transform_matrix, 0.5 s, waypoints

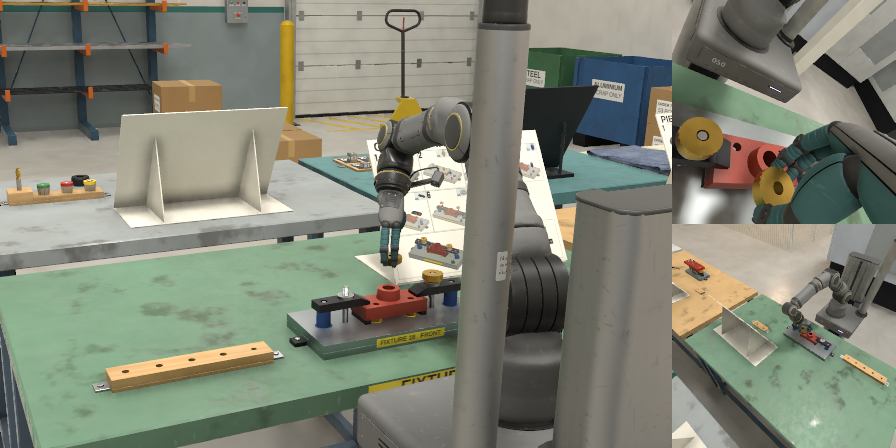R 460 -30 112, 1 0 -100, -77 63 -1, 28, tips 13 19 104, 20 60 105, 5 60 105. Base. Camera -764 694 578, 86 -43 -28, -44 -90 2
matrix: -0.635 -0.773 0.010 0.460 -0.773 0.635 -0.003 -0.030 -0.004 -0.009 -1.000 0.112; gripper: 0.028; thumb: 0.013 0.019 0.104; index: 0.020 0.060 0.105; middle: 0.005 0.060 0.105
base: 0.000 0.000 0.000

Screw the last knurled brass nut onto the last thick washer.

matrix: 0.314 -0.949 -0.003 0.420 -0.949 -0.314 -0.002 0.071 0.001 0.003 -1.000 0.126; gripper: 0.013; thumb: 0.015 0.038 0.099; index: 0.019 0.050 0.103; middle: 0.005 0.050 0.102
